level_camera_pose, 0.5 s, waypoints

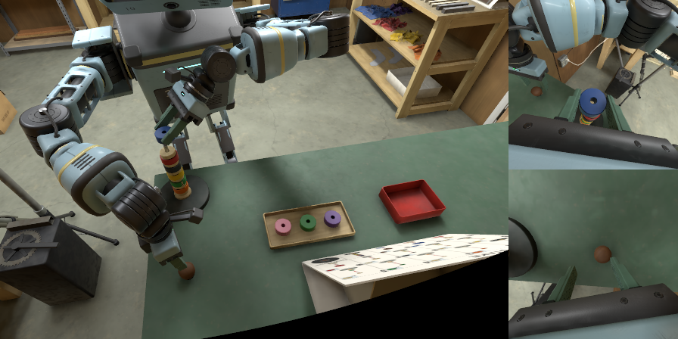R -205 621 291, 7 100 4, 45 1 -89, 62. L -233 437 511, -68 62 -40, -51 0 86, 44. Camera 709, -2 75 66, 100 3 0
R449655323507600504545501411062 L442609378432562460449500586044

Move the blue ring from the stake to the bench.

R434639342538590522548502412062 L461619368430561465455500589028
